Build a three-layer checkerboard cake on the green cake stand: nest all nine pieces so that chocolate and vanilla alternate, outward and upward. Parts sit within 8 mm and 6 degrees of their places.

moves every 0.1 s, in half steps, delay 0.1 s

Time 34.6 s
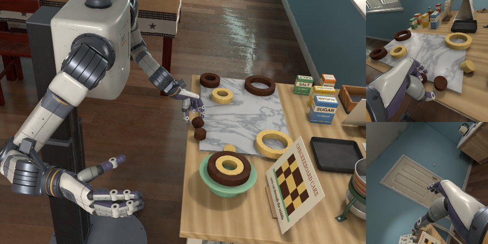C536 R484650400593482533533498406096t515488623i521606624m504606625r487607622l472604602e397704468 L533738578529589464423500437039t515490624i515417625m506457574r490460567l479461560e464703654

L526512468505500503500
L528518464505500503500
L523530471504500505500
L513538481505500503500t500495500i500505500e515514474
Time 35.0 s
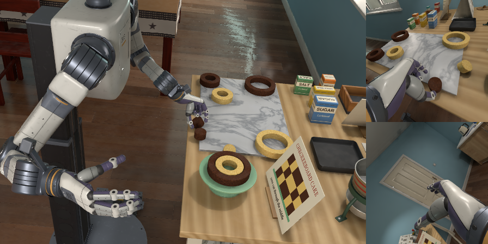C536 R484650400593482533533498406096t515488623i521606624m504606625r487607622l472604602e397704468 L537741572527590467423500437039t515490624i515417625m506457574r490460567l479461560e468708647

L506534492
L503520497501500502500t500495500i500505500
L500510500t500496500i500505500
Lt500496500i500505500
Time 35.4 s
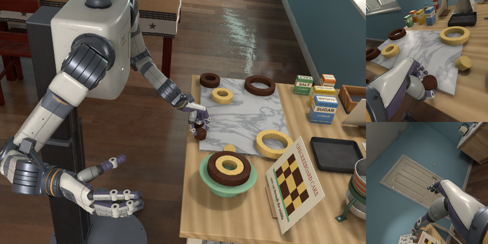C536 R484650400593482533533498406096t515488623i521606624m504606625r487607622l472604602e397704468 L539747570526592469423500437032t515486624i515421625m506457574r490460567l479461560e470710643

Li500505500
Lt500499500i500502500r500500499l500500499
Lt500494499i500506499m500500499r500500498l500500498
Lt500490499i501510498m500500497r500500497l500500497
Lt500489499i501511498r500500497
Lt501488498i502512498m500500497r500500497l501499497
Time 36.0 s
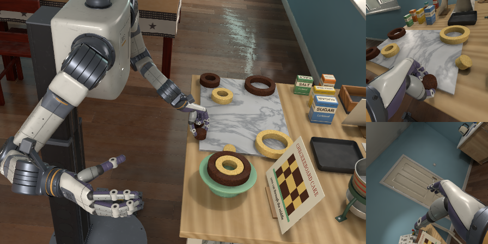C536 R484650400593482533533498406096t515488623i521606624m504606625r487607622l472604602e397704468 L539748570525592469423500437028t515483624i515425625m506457572r490460564l479461558e470710643

Li501512498m500500497r500500497
L500492500m500500497r500500497l501499498
L500480500m500500497r500500497l500500498
L504462492500502500500
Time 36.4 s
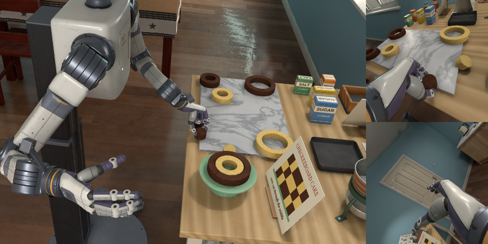C536 R484650400593482533533498406096t515488623i521606624m504606625r487607622l472604602e397704468 L539747570525592469423500437027t515483624i515426625m506457568r490460561l479460555e470710643

L508444478500504500500m500500497r500499497l500500498
L514434457500508500500
L523434434500512500500m500500497r500499498l500499498e559516443
L529442416501514502500e571516426
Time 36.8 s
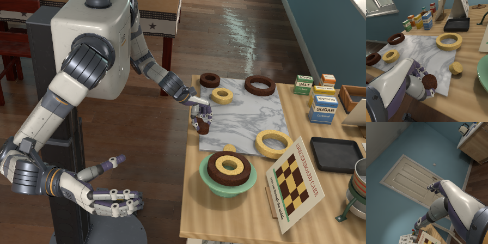C536 R484649400593482533533498406096t515488623i521606624m504606625r487607622l472604602e397704468 L541735564524592468420500440027t515483624i515426625m506457565r490459558l479460553e474711640

L533450405503516500500e571512413
L533458402500516500500m500499499r500499499l500499499e563508409
L534462399499516498500e561502411
L535466398500516500500e558496410
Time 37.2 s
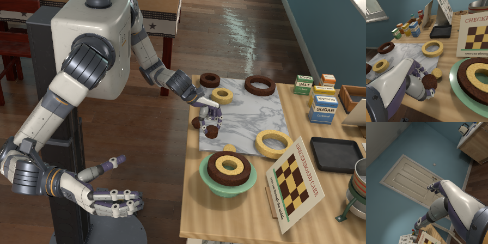C536 R484650400593482533533498406096t515488623i521606624m504606625r487607622l472604602e397704468 L547727548521592467415500447027t515483624i515426625m506456563r490459557l478459551e488714623

L535472395500516500500t500488498r499498499e554490411
L534484397500514500500e545486416
L534496399500514500500e537484423
L529504416500512500500e526486437
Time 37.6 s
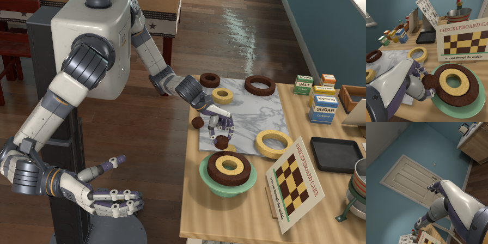C536 R484650400593482533533498406096t515488623i521606624m504606625r487607622l472604602e397704468 L555721524517592465409500458028t515483624i515426625m506456563r490457556l478458551e499712605

L520510442497508500500e514492460
L510510468
L504508486
L503504495
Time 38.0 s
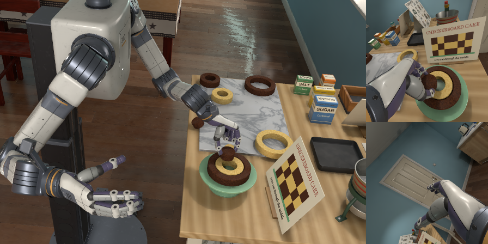C536 R484650400593482533533498406096t515488623i521606624m504606625r487607622l472604602e397704468 L558723513515592463407500462028t515483624i515426625m506456563r490457556l478458551e503710595

hold
hold
hold
L505500488
L508502475
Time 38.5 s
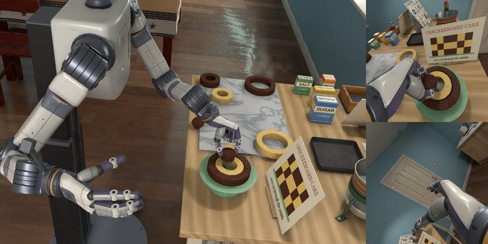C536 R484650400593482533533498406096t515488623i521606624m504606625r487607622l472604602e397704468 L559723513515592463407500462028t515483624i515426625m506456563r490457556l478458551e502710595

L510504471
L506508476
L504508486
L501508494
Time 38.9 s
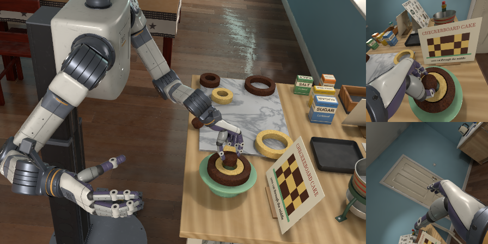C536 R484650400593482533533498406096t515488623i521606624m504606625r487607622l472604602e397704468 L560724508515592463407500462028t515483624i515426625m506456563r490457556l478458551e503709590

L500512500
L500514500
L500516500
L500516500
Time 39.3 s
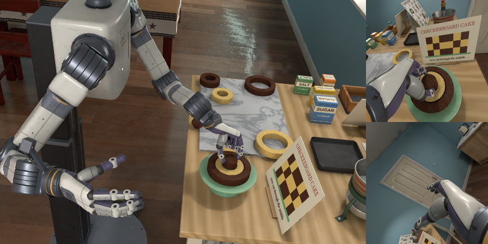C536 R484650400593482533533498406096t515488623i521606624m504606625r487607622l472604602e397704468 L561726507515592463407500462028t515483624i515426625m506456563r490457556l478458551e503709590

L500514500
L501510502
L500506500
hold
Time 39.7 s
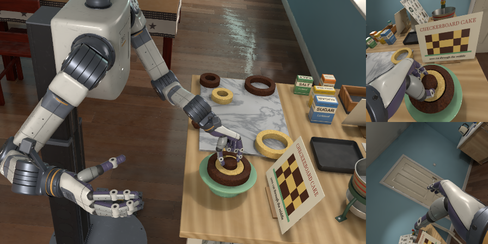C536 R484650400593482533533498406096t515488623i521606624m504606625r487607622l472604602e397704468 L561729507515592463407500462028t515483624i515426625m506456563r490457556l478458551e502710590

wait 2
L500500500t500494499i501506499
L500502500t500501500i500501500
Lt500502500i500498500
L500496500t500504500i500496500
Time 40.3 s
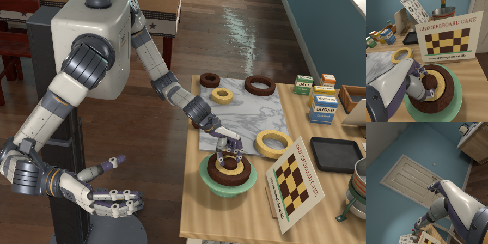C536 R484650400593482533533498406096t515488623i521606624m504606625r487607622l472604602e397704468 L561730507515592463407500462029t515484624i515425625m506456563r490457556l478458551e502710590

L500484500t500507500i500491500m500501503r500501502l500501501
L503468503t500495500i500504500m500501511r500503511l501503509e514490499
L510450515500496497500t500494500i500505500e520486502
L523440531501492494500i501505500r500501507e522486508
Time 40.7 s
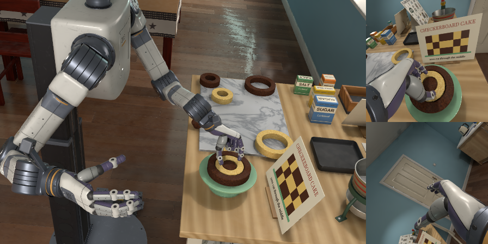C536 R484650400593482533533498406096t515488623i521606624m504606625r487607622l472604602e397704468 L561727507515592463407500462036t514488624i514420625m506457567r490459559l478460553e502709590

L540458555499486493500t500495500i500504500e516492526
L555486576498482491500i500503500e510498546
L561514587498482488500t500497500e499504558
L561530587498482488500t501497500i501504500e494506559
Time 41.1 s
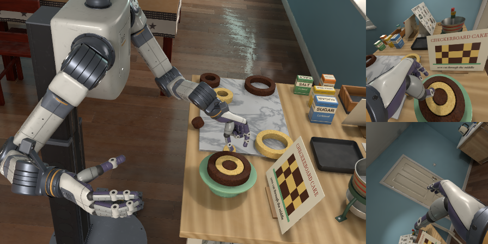C536 R484650400593482533533498406096t515488623i521606624m504606625r487607622l472604602e397704468 L568719517523591464411504454024t515480624i515427625m506457574r490460566l479461560e506707595

L559538584498480488500t500499500i500501500e491506555
L559542581498480488500t500497500i500504500
L560546582498480488500t500500501i500499500
L558548579500482490500t500501500i500499500
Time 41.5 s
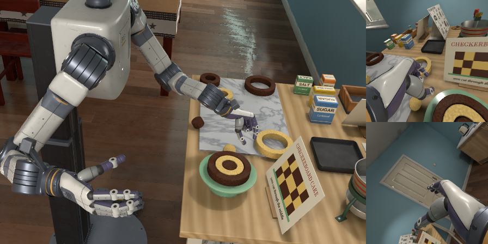C536 R484650400593482533533498406096t515488623i521606624m504606625r487607622l472604602e397704468 L581725535534588467419510443020t515478624i515429625m506457574r490460566l479461560e504709606

L555548579500482490500t500501500e491500536
L551548574498484491500e494498531
L540536555498488491500e497498521
L525524534
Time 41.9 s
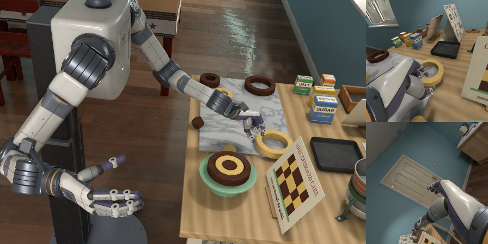C536 R484649400593483533533498406096t515488623i521606624m504606625r487607622l472604602e397704468 L593735551544585471427515433021t515478624i515428625m506457574r490460566l479461560e502709613

L511510517500496497500
L505506509500498500500
hold
hold
